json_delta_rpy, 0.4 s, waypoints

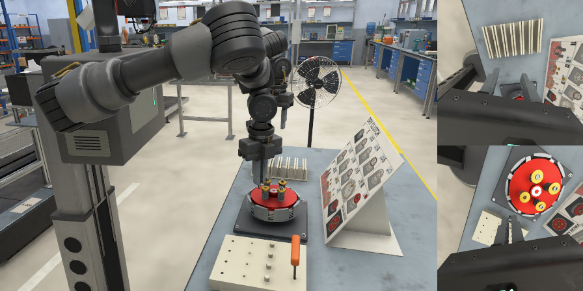R 474 -71 170, -1 0 -100, 81 58 -1, 8. L 520 277 222, 0 0 -100, 90 -43 0, 46. Base. Camera 493 -869 575, -15 92 -36, 99 15 -2

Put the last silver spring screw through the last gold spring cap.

{"right": {"position": {"x": 16.1, "y": 46.4, "z": 0.0}, "rotation": {"roll": 0.1, "pitch": -0.3, "yaw": 30.1}, "grip": 0.00}, "left": {"position": {"x": -0.1, "y": -0.6, "z": 0.5}}}
